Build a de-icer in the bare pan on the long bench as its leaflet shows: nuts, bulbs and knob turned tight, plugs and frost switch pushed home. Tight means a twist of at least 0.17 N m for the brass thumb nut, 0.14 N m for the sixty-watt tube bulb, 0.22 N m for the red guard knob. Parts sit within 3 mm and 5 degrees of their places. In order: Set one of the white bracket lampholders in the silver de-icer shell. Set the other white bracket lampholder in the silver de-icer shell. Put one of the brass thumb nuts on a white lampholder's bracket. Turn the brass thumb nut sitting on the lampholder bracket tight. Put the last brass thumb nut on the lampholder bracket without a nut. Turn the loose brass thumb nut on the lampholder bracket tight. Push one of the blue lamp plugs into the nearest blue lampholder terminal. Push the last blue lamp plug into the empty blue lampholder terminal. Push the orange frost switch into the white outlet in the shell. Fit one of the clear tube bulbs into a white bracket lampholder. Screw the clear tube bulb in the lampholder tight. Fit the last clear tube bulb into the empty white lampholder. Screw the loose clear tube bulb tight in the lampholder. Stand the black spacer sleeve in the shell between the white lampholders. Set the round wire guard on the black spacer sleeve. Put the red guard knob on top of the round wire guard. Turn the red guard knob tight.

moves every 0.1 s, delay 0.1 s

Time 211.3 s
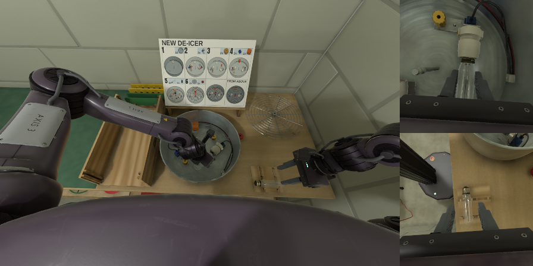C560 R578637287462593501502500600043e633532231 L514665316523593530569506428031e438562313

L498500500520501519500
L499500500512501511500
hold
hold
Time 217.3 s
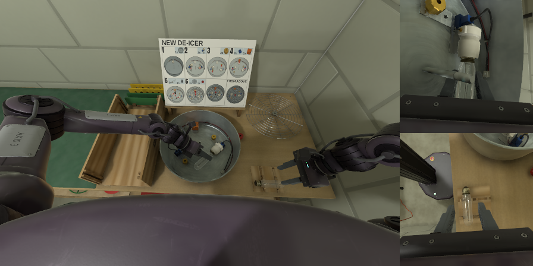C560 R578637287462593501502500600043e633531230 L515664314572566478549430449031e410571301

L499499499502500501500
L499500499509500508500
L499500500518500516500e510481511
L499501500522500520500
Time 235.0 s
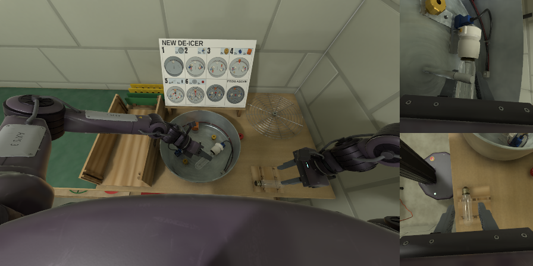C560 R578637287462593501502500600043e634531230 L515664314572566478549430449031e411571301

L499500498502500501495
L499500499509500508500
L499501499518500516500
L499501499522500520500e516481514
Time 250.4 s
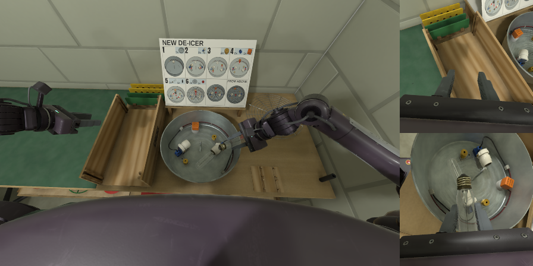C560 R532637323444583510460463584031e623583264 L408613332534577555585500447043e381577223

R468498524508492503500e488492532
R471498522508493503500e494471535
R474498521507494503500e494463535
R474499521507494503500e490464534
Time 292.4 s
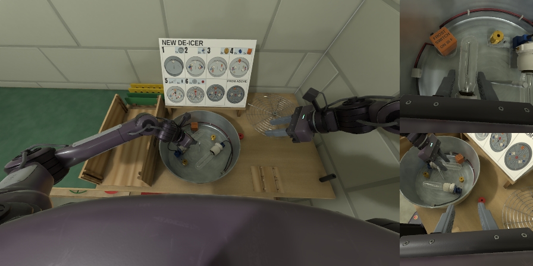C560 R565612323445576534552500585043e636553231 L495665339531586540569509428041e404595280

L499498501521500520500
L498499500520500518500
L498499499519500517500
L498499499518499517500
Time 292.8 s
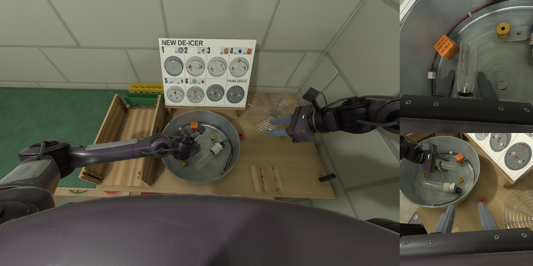C560 R565612323445576534552500585043e636553232 L495664340506575566559551438041e410590291

L498498500516499515487
L498499500509500509500
hold
hold
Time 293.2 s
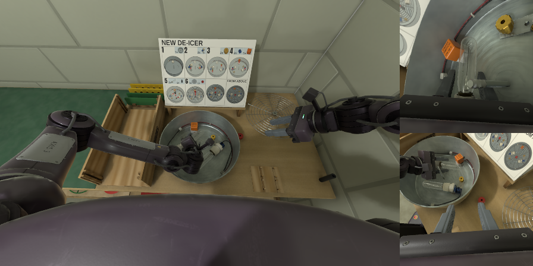C560 R565612323445576534552500585043e635553231 L494664340493561579549571449041e420584301

hold
hold
L499500498498500497500
L500501498490500490500
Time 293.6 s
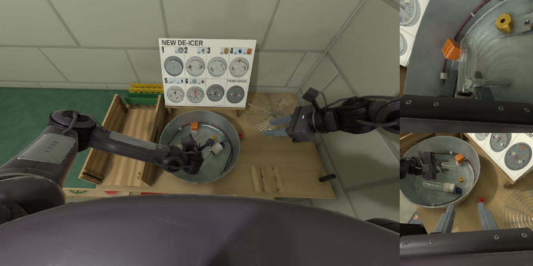C560 R565612323445576534552500585043e636553232 L495664340494562578549570449031e419584300

L501501497483500484500e461525459
L500500498481500481500e468523459
L500500498481500481500
L500500498480501481500e486511476
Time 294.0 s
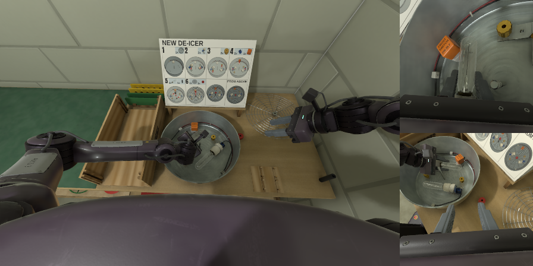C560 R565612323445576534552500585043e636553232 L496664340511579561563542435031e406594283

L500500498479501480500
L499500497479500480500
L499500497479500480500
L499500497479500480500
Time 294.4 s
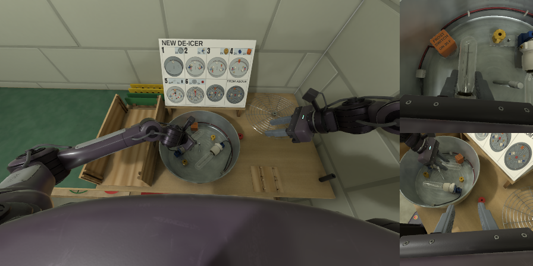C560 R565613323445576534552500585043e636553232 L495665339537586534570498428031e402594279

L499499497480500481500
L499499498487501488500
hold
hold
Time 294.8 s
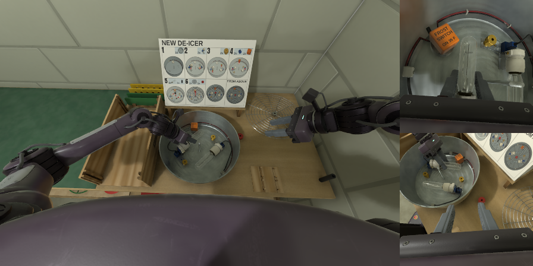C560 R565613323445576534552500585043e636553231 L496665338557581513565465433031e402594279

L498499499500500500510
hold
hold
hold
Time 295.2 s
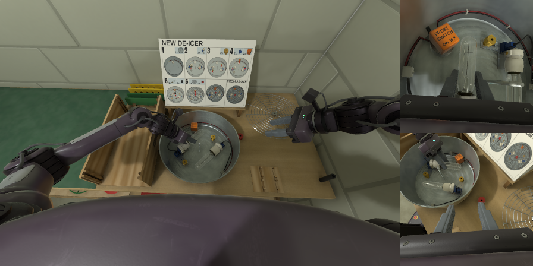C560 R565612323445576534552500585043e636553231 L496664338557581513565465433041e402594279

L500500499502500501500
L500501500511500510500
L499501501521500520500
L499499501526500525500
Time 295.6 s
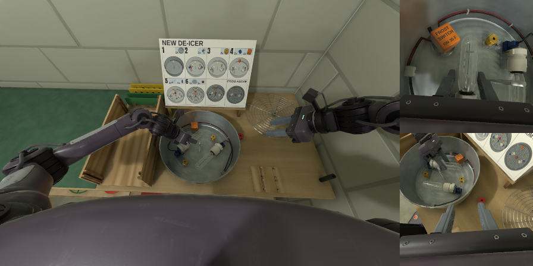C560 R565612323445577534552500585043e636553231 L496665339548585523568481429041e402594279

L499498500526500525500
L499498501524500523500
L499499501522500521500
L498499500521500520500
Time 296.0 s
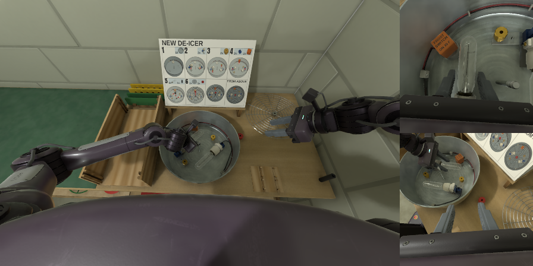C560 R565612323445576534552500585043e636553232 L495665340517582555565532432041e406595283

L498499499520499518500
L497499500518499517500
L497498501515500514486
L498498500508500508500
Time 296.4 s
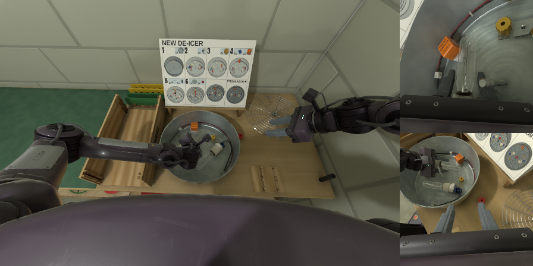C560 R565613323445577534552500585043e636553232 L495664340496565576552566446041e419584300

hold
L498500497500500500500
hold
hold
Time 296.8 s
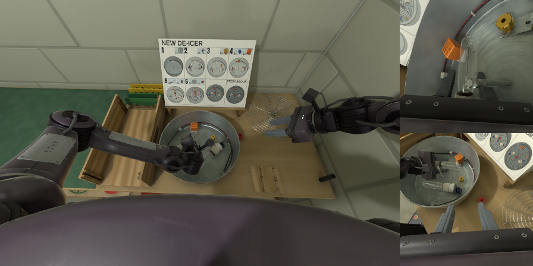C560 R565612323445576534552500585043e636553232 L494664340493561579549571449031e421584301

hold
hold
L500500499497500497496
L501500499489500489500
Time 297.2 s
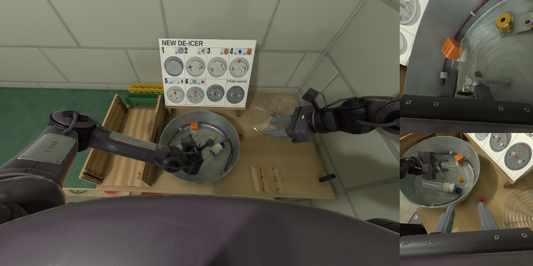C560 R565613323445576534552500585043e636553232 L494664340494562578549570449031e419584300

L502500499483500483500e461526459
L501500499481500480500e469523460
L500500499480500480500
L500500499479501480500e487509478
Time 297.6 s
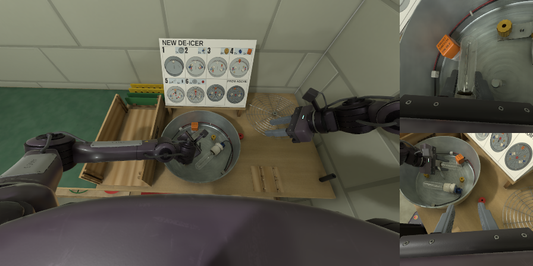C560 R565612323445576534552500585043e636553232 L495664340512579560564540434031e406594283

L500500498479500479500
L500500498479500480500
L500499498479500480500
L500499498478500479504
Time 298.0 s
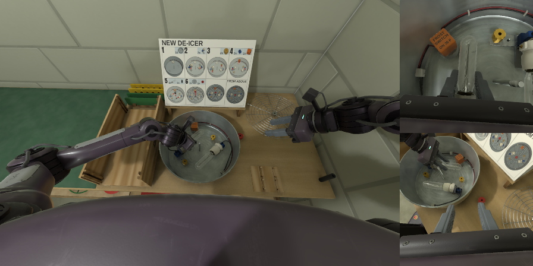C560 R565612323445576534552500585043e636553232 L495665339538587533569497428032e402594279

L500498498480500481500
L499498499489500489500
hold
hold
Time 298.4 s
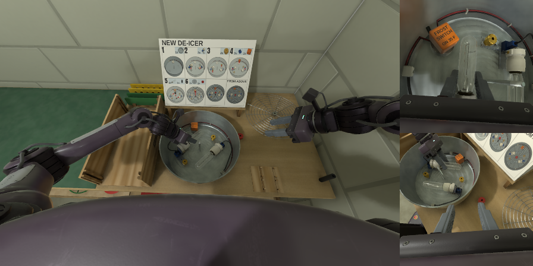C560 R565612323445576534552500585043e636553231 L496665338556582514565467432031e402594279

hold
hold
L498498499499500499513
hold
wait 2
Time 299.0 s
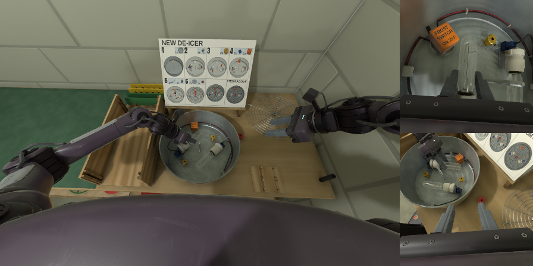C560 R565612323445576534552500585043e636553231 L496664339556581514565466432043e402594279

hold
L500500499
hold
hold
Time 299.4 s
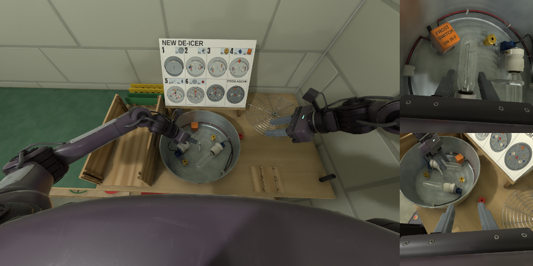C560 R565612323445576534552500585043e636553231 L496664338557581513565466432043e402594279

hold
R516507492489514497500 L492489498
R533514484479529494500 L486477496
R538516481478535493500 L487465496
R538516481480536492500 L492458497
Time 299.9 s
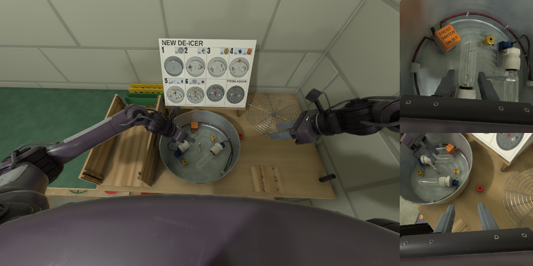C560 R575617319459586531574512566043e636553230 L492658337557581513565466432043e398590278

R540517482482538491500 L495454499501499500500
R540517483485539490500e499501506 L495453499501499501500
R540516482488539490500 L488458498501499502500
R540514482491540489500 L478465498503498502500
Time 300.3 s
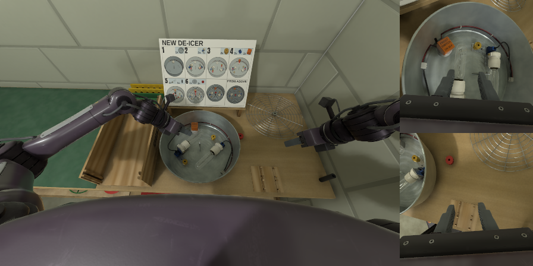C560 R593624312487596524599510511043e636553230 L489637337556582516567468433043e393582279

R540514481494540487500 L467473496504497502500
R537513482497538487497 L462480495504497502500
R526509486499528490497 L469488497503497501500
R515505492500516494497 L481495498502498501500
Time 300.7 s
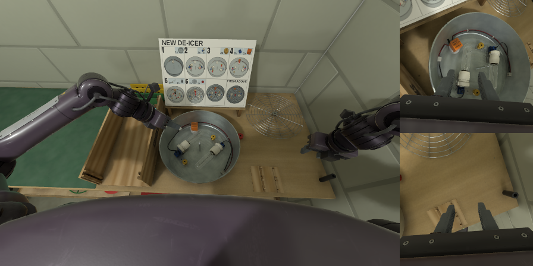C560 R610630305515598516589493455043e636552232 L475626336552582523571474434043e384574270

R511504495501511496497 L486497499502499501500
R511504495501510496497e501496504 L487497499
R511503494501510495500e500493506 L486497498501499501500e498495496
R510502494501510495500e500492507 L486497497502498501500e494493491
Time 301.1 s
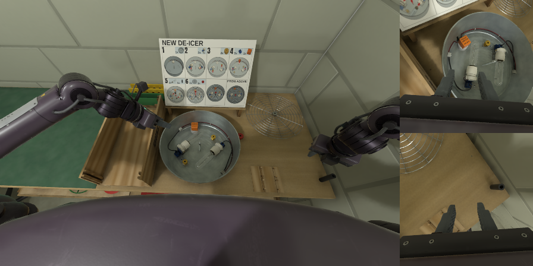C560 R615633303524596513579488439040e636551233 L469626336550583525572476435043e381571265

R509503493501511496500e500495507 L485497497
R509503494501510497500e500496506 L486497498502499500500e497494494
R508502496502508497500e500497505 L489498499e496494493
R507502495502507497500e500499504 L491498498501499501500
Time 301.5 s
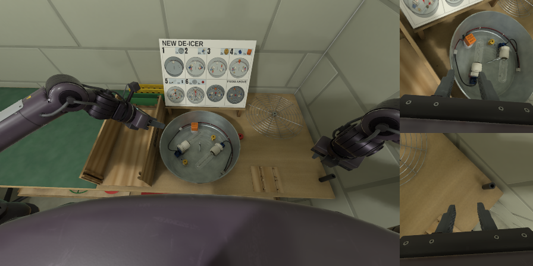C560 R619634301531594511568486428040e636549235 L463624336549582529574478436043e379566261

R507501496502506497500e499500504 L490497499502499501500
R507502496501506497500e500500505 L491498498
R506502496501506497500e500499505 L490497498501499500500e499496498
R506502496502506497500e500499505 L490497498501499501500e497495494
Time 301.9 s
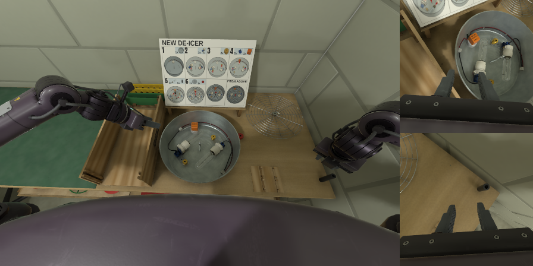C560 R622635300537593510560485421040e636548236 L459624335548582531575480436043e377563257

R506502495502506497500e499500504 L490498498501499501500
R507501496502506497500e500498506 L491497498501499500500e500497498
R507502496501507497500e500498507 L491498498501499500500e497493494
R506503495501507497500e499500507 L490498498
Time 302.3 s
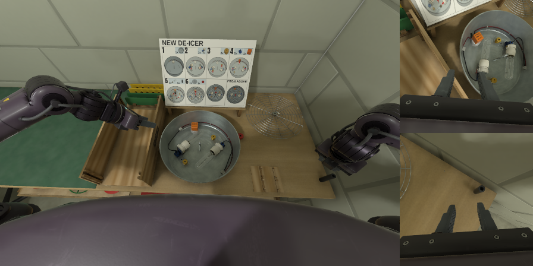C560 R625636298542591508551484416040e636546238 L455622335547582532576482437043e376560254

R506503495502506497500e499501504 L490497499502499501500
R508503496503507497500e500500505 L488498498502499501500
R508503495503508496500e500503506 L486497497502499500500
R509503495503508496500e500502505 L485496498502499501500
